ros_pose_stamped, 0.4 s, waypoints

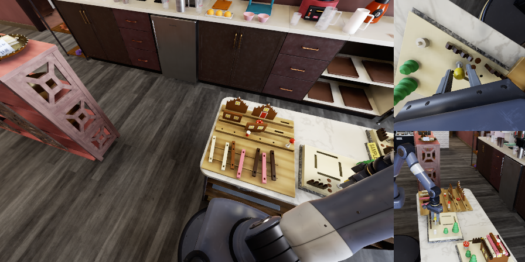R 423 -341 83, 0 0 -100, -72 69 0, 35. Base. Camera 8 178 752, 53 21 -82, 37 -93 0
pose: {position: {x: 0.4226, y: -0.3413, z: 0.0834}, orientation: {x: 0.392, y: -0.920, z: 0.002, w: 0.002}}
gripper: {position: 0.0350}
base: {forward: 0.0000, left: 0.0000, turn_left: 0.000}

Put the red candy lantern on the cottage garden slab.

pose: {position: {x: 0.4263, y: -0.3354, z: 0.1052}, orientation: {x: 0.392, y: -0.920, z: 0.002, w: 0.001}}
gripper: {position: 0.0420}
base: {forward: 0.0000, left: -0.0001, turn_left: 0.000}
